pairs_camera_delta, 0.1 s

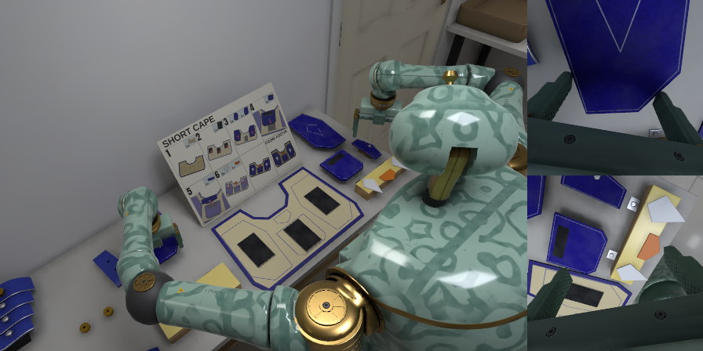R 342 -124 1131, 7 67 74, 96 16 -24, 110. L -287 211 1042, 7 67 73, 92 -33 21, 97. Base. Camera 1746, -8 -67 -74

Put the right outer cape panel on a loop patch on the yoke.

R: position x=+0 y=+0 z=+0 | L: position x=+35 y=+14 z=-41 rotation rx=-0.1 ry=+0.2 rz=-0.2 grip=-6 | base forward=+0 left=+0 turn_left=+0.0
